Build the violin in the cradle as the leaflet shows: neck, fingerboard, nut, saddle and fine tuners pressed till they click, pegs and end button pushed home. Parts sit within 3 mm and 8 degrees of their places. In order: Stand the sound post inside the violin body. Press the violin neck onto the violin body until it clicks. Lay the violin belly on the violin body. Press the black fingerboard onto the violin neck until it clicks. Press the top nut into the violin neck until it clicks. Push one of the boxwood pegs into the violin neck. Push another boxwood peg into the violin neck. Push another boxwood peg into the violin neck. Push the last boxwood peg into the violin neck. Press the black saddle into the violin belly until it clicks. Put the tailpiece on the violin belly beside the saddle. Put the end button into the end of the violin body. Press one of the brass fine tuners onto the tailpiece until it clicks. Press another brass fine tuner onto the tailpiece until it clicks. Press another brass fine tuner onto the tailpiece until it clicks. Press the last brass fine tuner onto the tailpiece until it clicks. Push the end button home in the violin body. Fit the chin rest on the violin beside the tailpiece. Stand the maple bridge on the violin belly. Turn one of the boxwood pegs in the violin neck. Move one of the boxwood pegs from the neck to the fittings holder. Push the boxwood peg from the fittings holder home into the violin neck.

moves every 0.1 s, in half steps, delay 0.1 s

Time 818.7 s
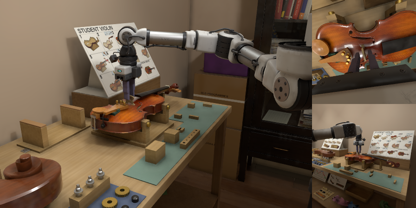C519 R473582512500600500549500587024e564532505

R500470500500500500540
R501456502500500500540
R503444505500500500540
R512434521500500500540
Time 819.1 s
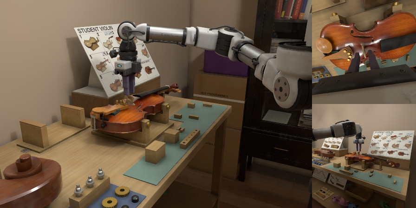C519 R473576512499600500549500587032e563529504

R519430535500500500533
R524436542
R522444538
R516460530
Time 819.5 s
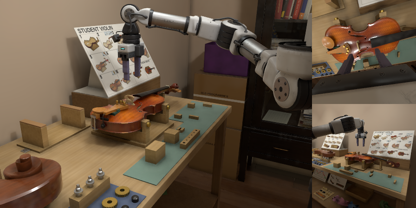C519 R477562518499600500549500587064e565522503

R509476518
R504490509
hold
hold
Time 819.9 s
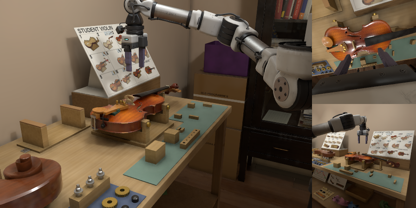C519 R479556522499600500549500587080e565520503

hold
B500499500
B500495500
B499490500
B499485500
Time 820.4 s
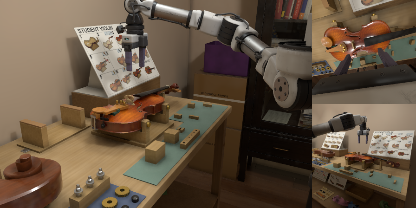C519 R480556523499600500549500587080e565520503

B499480500
B498475500
B498471501
B498467501
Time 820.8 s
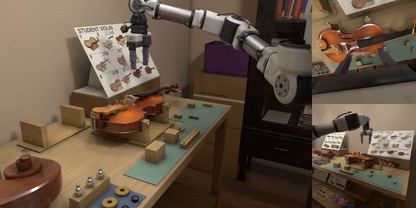C519 R484556532499600500549500587080e569520511

B497464500
B497462500
B497460501
B497458501
